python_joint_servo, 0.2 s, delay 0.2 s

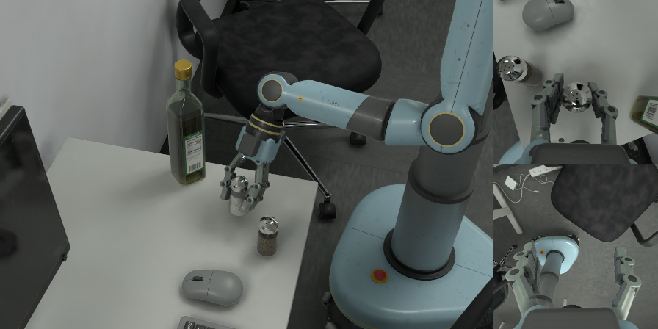R joints 30 0 86 0 -115 0, 516 -241 959, 0 0 -100, 0 -100 0, 104. L joints -10 22 97 -13 -82 86, 336 495 809, 10 56 -82, 98 -17 1, 39. Torso joints 562. Camera -50 1356 1870, 27 -65 -71, -91 -41 2
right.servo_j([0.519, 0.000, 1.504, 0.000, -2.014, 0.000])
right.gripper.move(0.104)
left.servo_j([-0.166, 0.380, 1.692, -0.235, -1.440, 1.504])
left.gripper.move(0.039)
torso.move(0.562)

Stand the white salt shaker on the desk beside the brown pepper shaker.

left.servo_j([-0.264, 0.362, 1.795, -0.252, -1.610, 1.732])
left.gripper.move(0.036)
